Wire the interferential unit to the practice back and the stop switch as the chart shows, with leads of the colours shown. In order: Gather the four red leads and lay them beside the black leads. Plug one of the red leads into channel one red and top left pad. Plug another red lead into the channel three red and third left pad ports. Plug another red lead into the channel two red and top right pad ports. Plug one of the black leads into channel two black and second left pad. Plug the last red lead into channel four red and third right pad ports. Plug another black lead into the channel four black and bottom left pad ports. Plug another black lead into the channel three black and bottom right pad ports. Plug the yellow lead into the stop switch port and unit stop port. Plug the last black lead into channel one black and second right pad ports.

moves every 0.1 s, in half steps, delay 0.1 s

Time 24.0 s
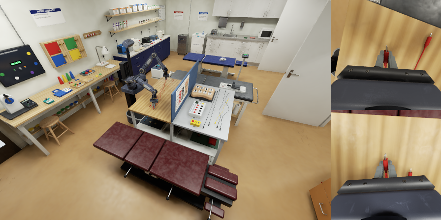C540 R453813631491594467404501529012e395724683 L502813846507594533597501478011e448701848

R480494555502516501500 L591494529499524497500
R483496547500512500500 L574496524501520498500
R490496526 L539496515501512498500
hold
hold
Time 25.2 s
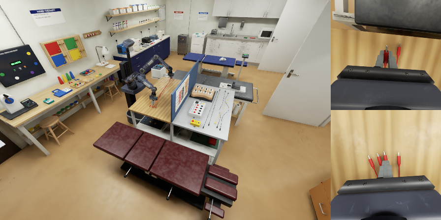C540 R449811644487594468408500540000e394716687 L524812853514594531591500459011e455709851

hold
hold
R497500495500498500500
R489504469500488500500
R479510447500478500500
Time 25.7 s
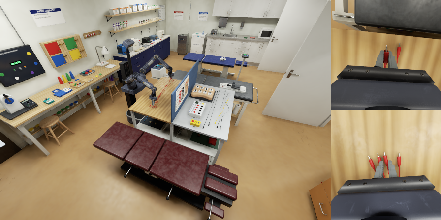C540 R449812643487594468407500538013e394716687 L524812853514594531591500459011e455709851

R483518455500482500500
R490522474500490500500
R495524490
R496520499
R497514501
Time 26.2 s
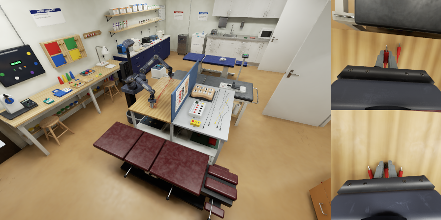C540 R446817634491594467404500527013e391719683 L524812853514594531591500459011e455709851

hold
hold
R498500499500500500487
hold
R499498502
hold
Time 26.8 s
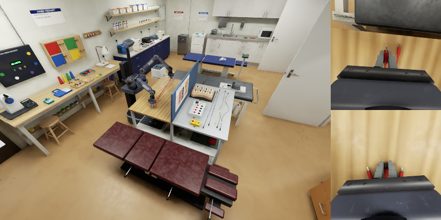C540 R446819634490594467404500528013e392720682 L524812853514594531591500459011e455709851

R497498501
hold
hold
hold
R491498503
R482498505
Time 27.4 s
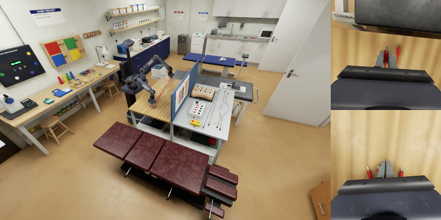C540 R446819634490594467404500528002e392720682 L524812853514594531591500459011e455709851

R484498503
R493498502500500500515
hold
R497498501
hold
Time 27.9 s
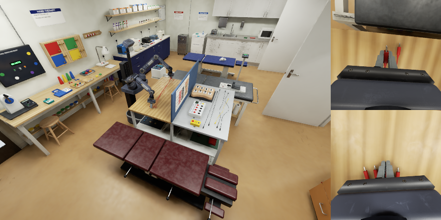C540 R443819635490594467404500528002e390719683 L524812853514594531591500459011e455709851

hold
hold
R498496499
R497474501
R505454506500498500500
R539456523500492500500
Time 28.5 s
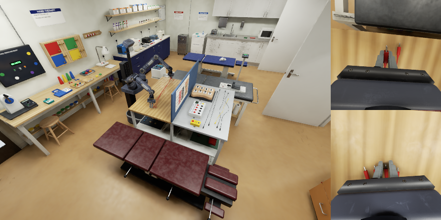C540 R443816635490594467404500528017e390717683 L524812853514594531591500459011e455709851

R568470538500486500500
R551486531500490500500
R515496511
hold
hold
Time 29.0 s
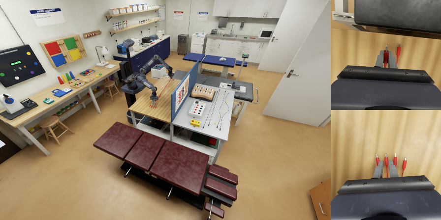C540 R454810641493594466402500521017e393717686 L524812853514594531591500459011e455709851

R497498501
R497510501
R498534499
R498544499
R500536500
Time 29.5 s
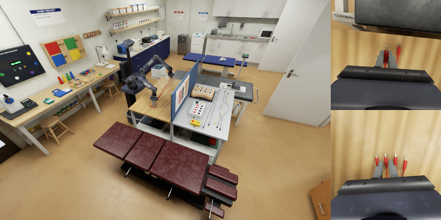C540 R453813641493594466402500521017e394718686 L524812853514594531591500459011e455709851

R497520501
R497510501
hold
hold
R498500499500500500483
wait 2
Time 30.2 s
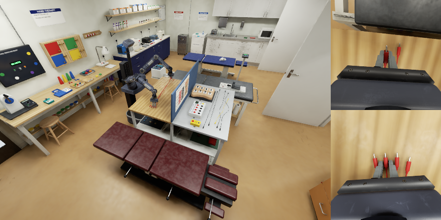C540 R453819641493594466402500521017e396721685 L524812853514594531591500459011e455709851

hold
hold
hold
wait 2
R486470506500502500500
R473448512500506500500
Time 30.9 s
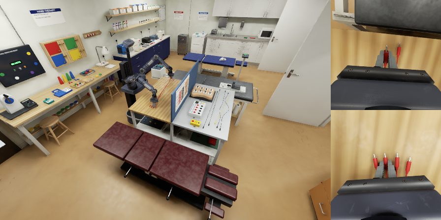C540 R454819641493594466402500521011e396721685 L524812853514594531591500459011e455709851

R464462514501508498500
R462500513500510500500
R475516505500508500500
R491516501
R498512499
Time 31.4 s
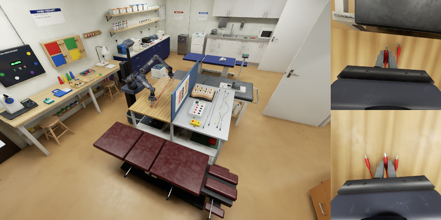C540 R446814644491594467404500527011e391714687 L524812853514594531591500459011e455709851

R498504499500500500510
R498500499500500500504
R498500499
R497510495
R495518490
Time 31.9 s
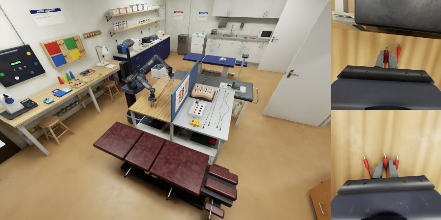C540 R446816643491594467404500528021e392715686 L524812853514594531591500459011e455709851

R496514492
R497506497
R498500499
hold
R498500499500500500485
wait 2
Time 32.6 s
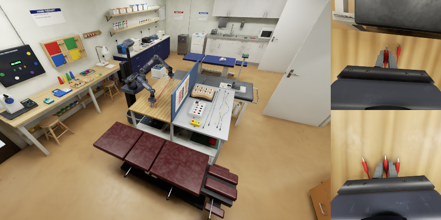C540 R445819642491594467404500528015e392717685 L524812853514594531591500459011e455709851

hold
hold
hold
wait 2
R520470496500494500500
R545446491500488500500
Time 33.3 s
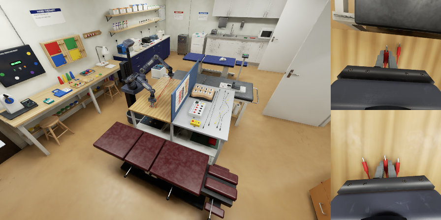C540 R445819642491594467404500528011e392717685 L524812853514594531591500459011e455709851

R567462488500482500500
R570496485500478500500
R545516489500484500500
R514518494
R499512497
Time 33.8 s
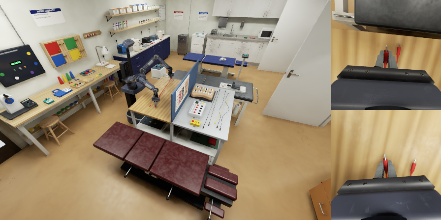C540 R460814639495594467401499513011e398723685 L524812853514594531591500459011e455709851

R496506499499500497510
R498502499501500498503
R498502499500500500500
R498510499
R497516497
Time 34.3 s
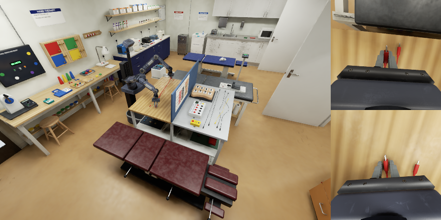C540 R460816638496594466401500513021e399724685 L524812853514594531591500459011e455709851

R497514497
R498506499
hold
hold
R498500499500500500486
hold
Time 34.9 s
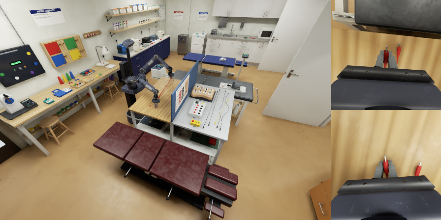C540 R460819638496594466401500513014e399726685 L524812853514594531591500459011e455709851

hold
hold
hold
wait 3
R492480504 L502498501
R482462509500502500500 L507498498
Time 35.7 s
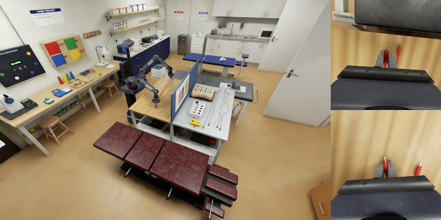C540 R461819638496594466401500513012e399726684 L524812853514594531591500459011e455709851

R458458520500512500500 L518498495
R432470529500524500500 L530498493
R420484535500532500500e462452507 L537498491500502500500
R420498535500534500500 L538502491
R440512523502526501500 L529510495501502498500
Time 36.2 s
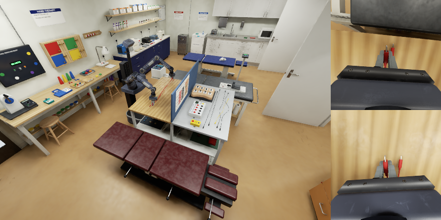C540 R447811643491594467404501528012e391714687 L530812852514594531591500459011e459713850

R460520513502516501500 L517518499
R482518505 L508514501
R491510501 L501510503
R496506501 L497506501
R498504499500500500510 L497502501500500500510
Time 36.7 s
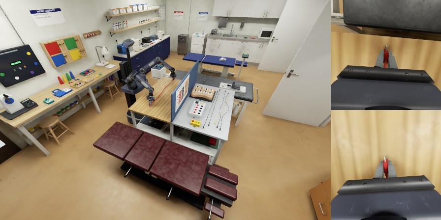C540 R438815647486594469409500541012e388711687 L535815851514594531591500458011e462718848

R498502499500500500503 L497500501500500500503
R498500499 L497500501
R498508499 L499508502
R497518497 L501518504
R497516497 L501514503
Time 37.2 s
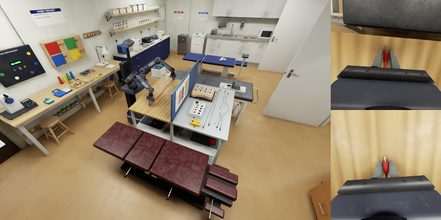C540 R438817647486594469409500541015e389712687 L535817851514594531591500458015e463718848

L499506502
R498500499
hold
hold
R497500501500500500486 L497500501500500500486
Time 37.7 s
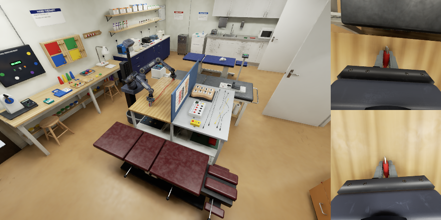C540 R438819646486594469409500541015e390713686 L535819852515594531591500458014e463720848

hold
hold
hold
hold
hold
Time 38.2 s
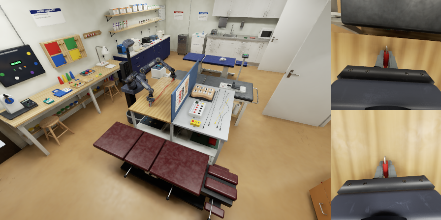C540 R438819646486594469409500541012e390713686 L535819852515594531591500458011e463720848

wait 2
R498476499 L495476494
R498450499 L491448489
R497428497 L488416484
R494420494 L486396483
R492424491 L485390481
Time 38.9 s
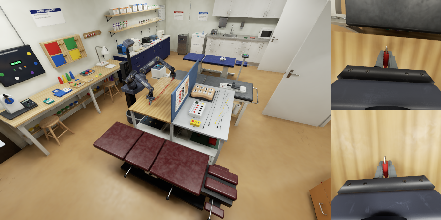C540 R438810646486594469409500541012e386709688 L534809850515594531591500458011e460714848

R493434489 L485392481
R494436487 L487390481
R494438487500502500500 L487392481
R494436487 L487390481
R492436487 L485388482
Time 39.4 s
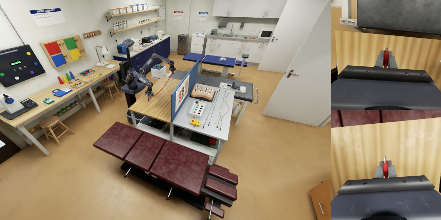C540 R436791643486594469409500541012e380702691 L531779844515594531591500458011e450702848

R491438489 L485392482
R491438489 L487392481
R492438487 L487392481
R494440487 L486396483
R495450490 L488414486
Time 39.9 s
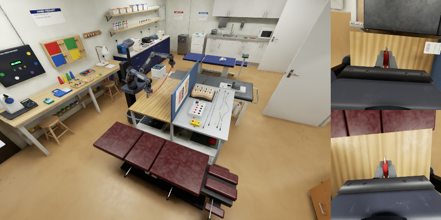C540 R434774639486594469409500541012e375698693 L527749839515594531591500458011e444696845

R494464494498502499500 L490440491
R495480496 L495468496
L497490501
hold
hold
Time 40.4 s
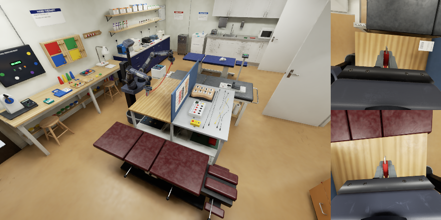C540 R433766638486594469409500542012e374697694 L525735836514594531591500458011e444695842

hold
hold
hold
hold
hold
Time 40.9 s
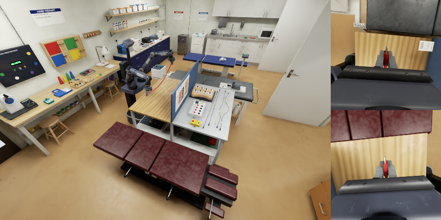C540 R433766638486594469409500542012e374697694 L526735836514594531591500458011e444695842

hold
hold
hold
hold
hold
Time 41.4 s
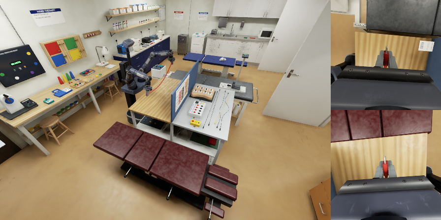C540 R433766638486594469409500542012e374697694 L526735836514594531591500458011e444695842

hold
hold
B497500500
B489500500
B477500500
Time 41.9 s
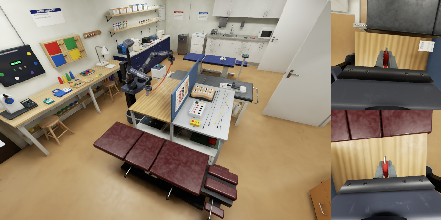C540 R433766638486594469409500542012e374697694 L525735837514594531591500458011e443695842

B465500500
R492494504 B455500500
B448500500
B442500499
B439500499
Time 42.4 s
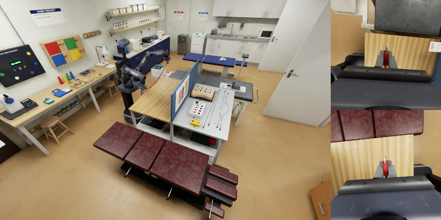C540 R411766648486594469409500542012e354697703 L503735847514594531591500458011e424695851

B436500500
B438500500
B440500500
B446500500
B454500500
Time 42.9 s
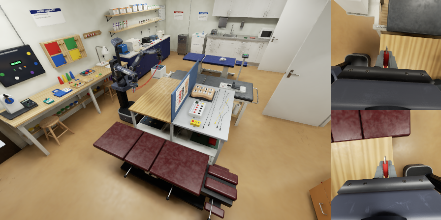C540 R381766662486594469409500542012e324697717 L473735861515594531591500458011e394695865

B465500500
B475500500
B487500500
B497499500
B500496500
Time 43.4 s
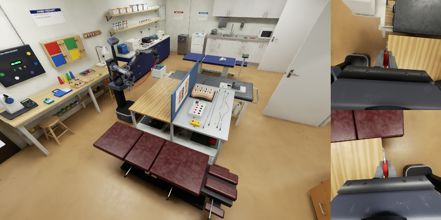C540 R367766668486594469409501542012e309697724 L460735867515594531591500458011e379696872

B501492499
B500489499
B500485500
B500481500
B500477500
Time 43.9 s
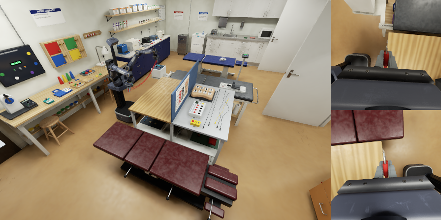C540 R365766663486594468409500542012e306697720 L458735861515594531591500458011e376695867

B500474500
B500471500
B500468499
B500464499
B500459499
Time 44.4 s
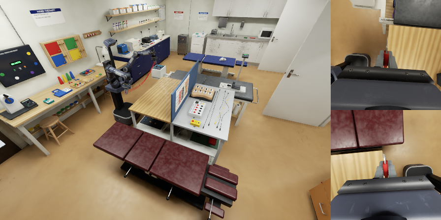C540 R358766648486594469410500543012e300697706 L451735847515594531591500458011e370695854

B500457499
B500455500
B500452500
B500448499
B500446499
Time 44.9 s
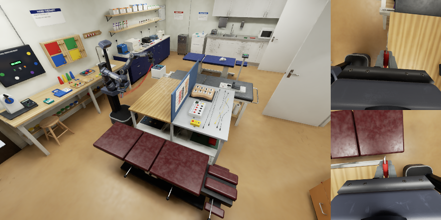C540 R347766625486594469410500543012e289697684 L440735823515594531591500457011e359695831

B500443499
B500440499
B500439499
B500437499
B500434499
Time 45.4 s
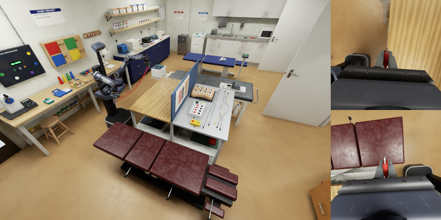C540 R332766595485594469410500543012e275697655 L427735793515594531590500457011e346695802

B500432499
B500433499
B500429499
B500429499
B500427499
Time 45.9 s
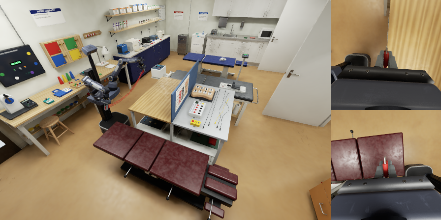C540 R315766561485594469410500543012e259697621 L410735758515594531590500457011e330695768

B500427499
B500424499
B500427499
B500427499
B500426499
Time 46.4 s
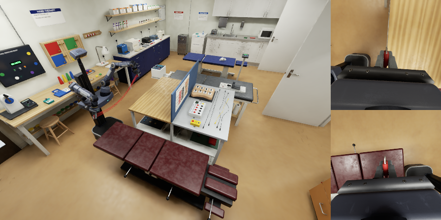C540 R297766523485594469410500544012e240697584 L392735720515594531590500456011e312695730

B500425499
B500426499
B500425499
B500428499
B500428499
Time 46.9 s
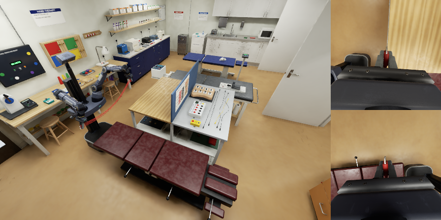C540 R278766485485594469410500544012e222697547 L374735682515594531590500456011e294695693

B500428499
B500429499
B500432499
B500432499
B500435499
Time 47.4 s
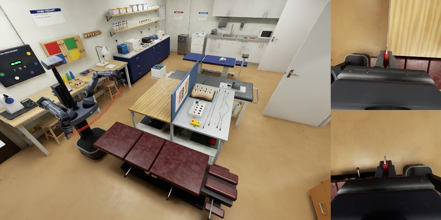C540 R260766450485594469410500544012e204697511 L357735647515594531590500456011e277695657

B500436499
B500438499
B500440499
B500443499
B500446499
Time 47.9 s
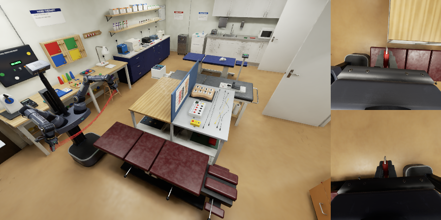C540 R244766419485594469411500545012e188697480 L342735615515594531589500455011e262695625

B500448500
B500450500
B499455499
B499456499
B500460499
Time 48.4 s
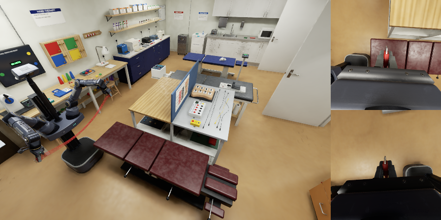C540 R231766394485594469411500545012e175697455 L330735590515594531589500455011e249695600

B501463500
B500467500
B500470499
B500473499
B500477500
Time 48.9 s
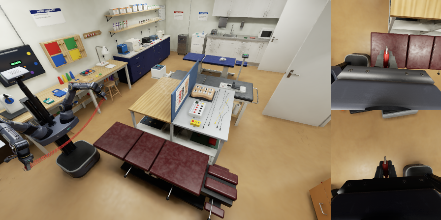C540 R222766377485594469411500545012e166697437 L321735573516594531589500455011e240695582

B500481500
B500485500
B500488500
B500492500
hold
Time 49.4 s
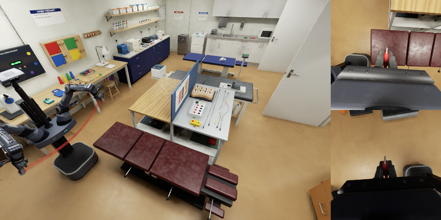C540 R218766369485594469411500545012e161697428 L317735565516594531589500455011e236695573

B500498501
B500497506
B500493513
B500489519
B500485525
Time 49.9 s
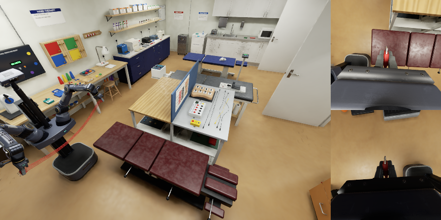C540 R222766369486594469410500543012e162697426 L315735568515594531590500457011e234695573

B501482532
B501479538
B501475545
B501471551
B501468556
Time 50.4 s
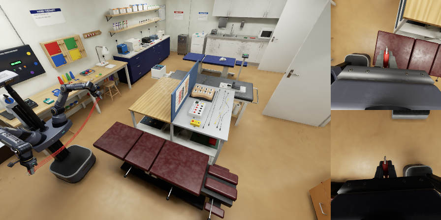C540 R239766371490594467404500529012e171697419 L303735581510594533596500471011e223696574

B502466559
B503463565
B503461569
B502460572
B502458575
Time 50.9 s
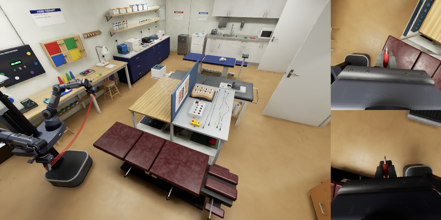C540 R268766379498594466400500505012e190697410 L279735598502594534600500495011e204696572

B503456577
B504454580
B504454581
B503454582
B503453584
